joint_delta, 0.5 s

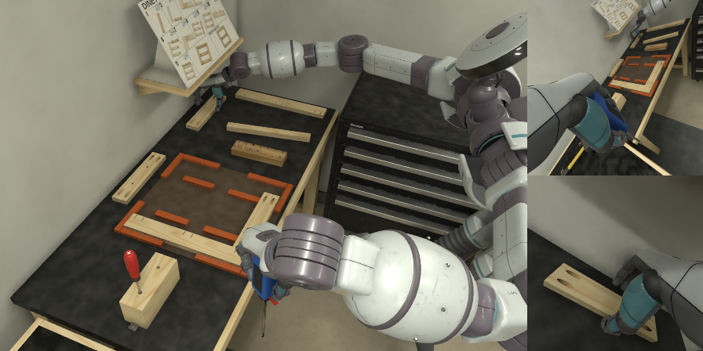R joints 106 44 -91 50 66 -39 35, 1013 -522 49, 12 -3 -99, 96 -26 12, 68, tips 21 14 153, 29 102 154, 6 102 154. L joints 148 76 -94 68 119 -96 -51, 641 652 468, 0 -1 -100, -62 79 -1, 35, tips 24 -31 153, 29 -87 155, 5 -86 154. Torso joints 444. Base. Camera 613 1142 1154, 7 -74 -66, -99 -11 3

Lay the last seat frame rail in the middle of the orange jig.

R497485505469521498471501t500500500i500500500m500500500 L500499500499500499500485t501465489i501524493m501512496 B500500500
